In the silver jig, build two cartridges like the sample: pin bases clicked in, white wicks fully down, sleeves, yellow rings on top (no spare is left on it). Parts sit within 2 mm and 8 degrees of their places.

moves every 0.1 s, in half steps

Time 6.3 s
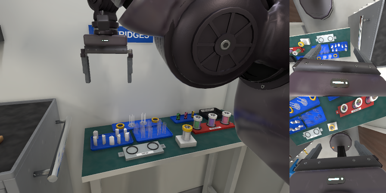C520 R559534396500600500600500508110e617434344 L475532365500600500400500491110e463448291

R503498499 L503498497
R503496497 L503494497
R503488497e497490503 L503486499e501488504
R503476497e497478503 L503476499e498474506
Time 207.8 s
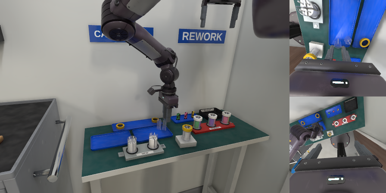C520 R572489422500600500600500508110e630389369 L528590419500600500468500595025e483488371

L501414496499498502500e480462504
L494422486497490501500
L485442474495480503500
L473466458491462503500e478480485
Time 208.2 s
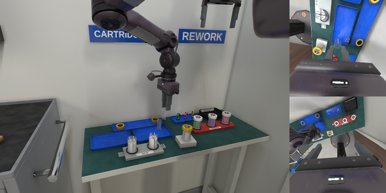C520 R572489421500600500600500508110e630389369 L526575416499600498457502590025e477481369

L464488442487444502500e475470486
L458498432485438502500e471470478
L458500432485438502500
L465506439485442500500
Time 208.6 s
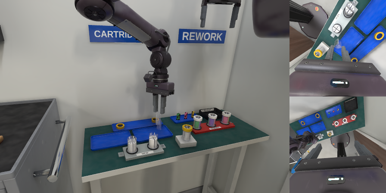C520 R572489422500600500600500508110e630389370 L516575402502599487421510560025e470476363

L472514449488452498500
L484518470494472498500
L495518488
L501512496
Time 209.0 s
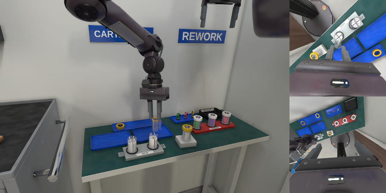C520 R572489421500600500600500508110e630389370 L513579396506598483412513545025e467477357

hold
hold
hold
hold
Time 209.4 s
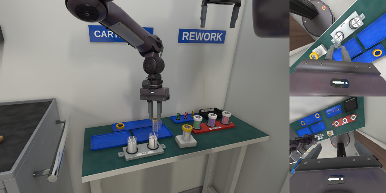C520 R572489422500600500600500508110e630389370 L513579396506598483412513545025e468477357

L503500499
L503504499
L504508499
L504510499499502502500
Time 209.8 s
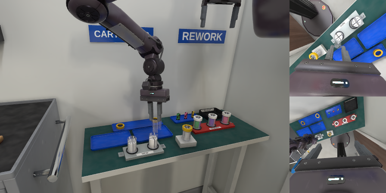C520 R572489422500600500600500508110e630389370 L513580397505598483412513545025e468478358

L501508496
L499508496500500500500
L499508497
L499508497
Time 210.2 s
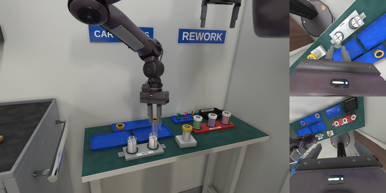C520 R572489421500600500600500508110e630389370 L513583396505598483412512546025e469479358

L501506498
L503506499
L503506499
hold
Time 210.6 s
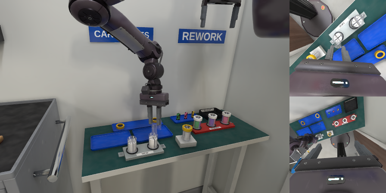C520 R572489422500600500600500508110e630389370 L512584396505598483412513546025e469479358

L503500497
L506498495
L506498494
L504500495
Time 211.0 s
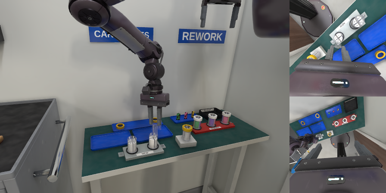C520 R572489421500600500600500508110e630389370 L513585396505598483412512546025e469480358

L503502497502498501500
L504504495508498502500
L502504494511498504500
L502504494510500503500
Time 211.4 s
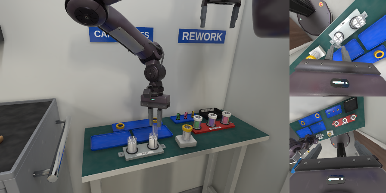C520 R572489422500600500600500508110e630389370 L513586395503599489411508545025e468479356

L504502495508500502500
L504502495508500502500
L503504497508500502500
L502504494508500502500
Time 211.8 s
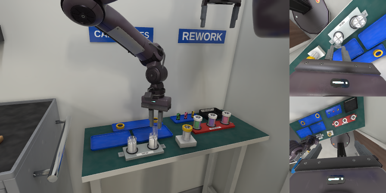C520 R572489422500600500600500508110e630389370 L513587395501600495411504546025e467479354

L502504494508500502500
L504504495508500502500
L503504497506500502500
L501506496501500503500
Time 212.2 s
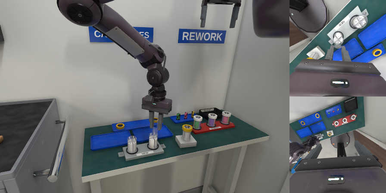C520 R572489421500600500600500508110e630389370 L513588394500600499411500546025e466479352

L503510499
L503510499497500501500
L503508499497500501500
L503508499497500501500
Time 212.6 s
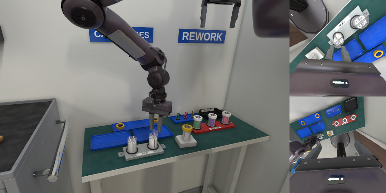C520 R572489422500600500600500508110e630389370 L514591394499600497411500546025e467481354

L503508499497500501500
L503508499
L503506499
hold
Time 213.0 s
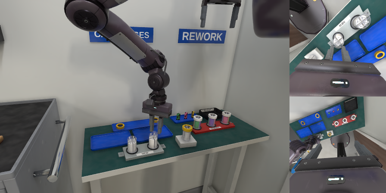C520 R572489421500600500600500508110e630389370 L514592394498600496411500546025e468482355

hold
hold
L501498498500500500507
hold
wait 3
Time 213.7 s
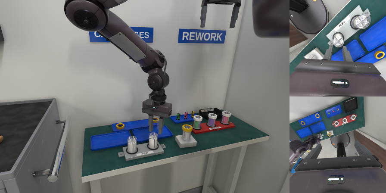C520 R572489422500600500600500508110e630389370 L514592394499600496411500546031e468482355

hold
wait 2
L505482504e501490511
L510466516
L513468544502504501500
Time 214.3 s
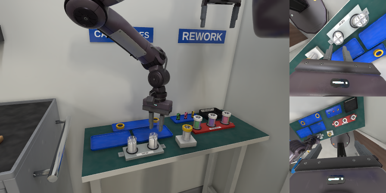C520 R572489421500600500600500508110e630389370 L514589396498600497411500546032e468480356

L518480569503506499500
L520490584503506499500
L519496586503508499500
L517502581503508499500
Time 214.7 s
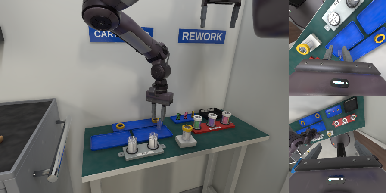C520 R572489422500600500600500508110e630389370 L518587414499600498414500551032e475482366

L516508570503506499500
L510520547
L507530525502502501500
L503528509
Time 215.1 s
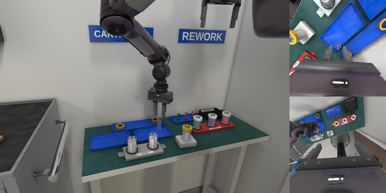C520 R572489422500600500600500508110e630389369 L520591425500600499415501553032e483485373

L502516501
L503508499
hold
hold
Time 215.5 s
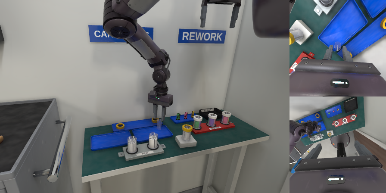C520 R572489422500600500600500508110e630389369 L520594426500600499415500553032e484487373

hold
hold
L501504496
L501510496
L501512498
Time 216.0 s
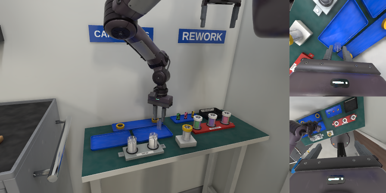C520 R572489421500600500600500508110e630389369 L520596426500600499415500553032e484487373

L503508499
hold
hold
L501498498502500501497
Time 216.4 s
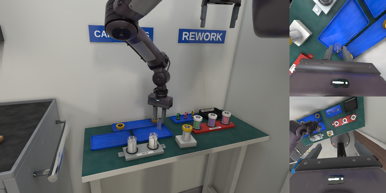C520 R572489422500600500600500508110e630389369 L520597426500600500415500553032e485488373

L501498498
L501498496500500500500
hold
L503498499500500500497
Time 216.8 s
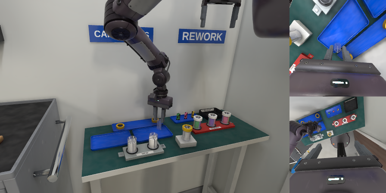C520 R572489421500600500600500508110e630389369 L520597426500600500415500553025e485488373

hold
L503498499500500500497
hold
hold
hold
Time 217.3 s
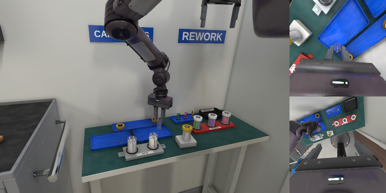C520 R572489422500600500600500508110e630389369 L520597426500600500415500553024e485488373

L501476498e496484507
L501452496
L498426487
L494410473
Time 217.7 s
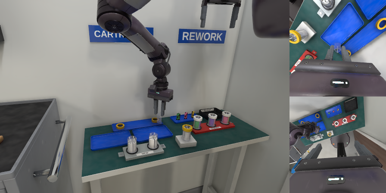C520 R572489422500600500600500508110e630389369 L519584424500600500415500553024e480483372

L485420447501498496500
L478444422501494490500
L471470405502494486500
L469490398504494487500
